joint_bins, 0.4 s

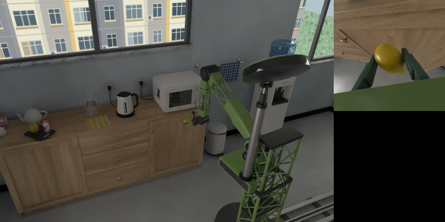R joints 0 58 124 -14 -58 -1, 894 53 143, 80 21 -56, 26 -97 0, 62. Torso joints 685. Base. Camera -942 1275 1568, 76 -41 -51, -47 -88 1

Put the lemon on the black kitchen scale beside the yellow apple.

128 128 128 129 128 128 137 128 128 134 129
